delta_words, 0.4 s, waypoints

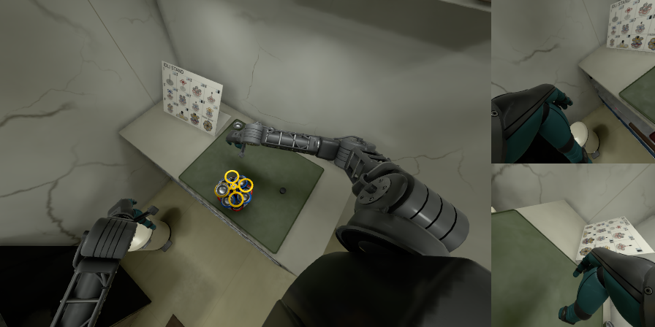R -48 703 452, 10 99 12, -81 1 58, 42, tips 15 7 124, 15 86 126, 6 44 74, -10 41 66. L -346 566 95, 0 100 0, 76 0 -65, 96, tips 15 12 123, 21 -106 124, 4 -106 125, -13 -107 122. Base. Camera 1673, 0 89 45, 100 0 0

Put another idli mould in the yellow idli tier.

R right 71 down 37 away 136 tipaway 5 cw 8 tipright 4 open 1t499500500i500500500m500500499r500500500 L right 0 B500500500
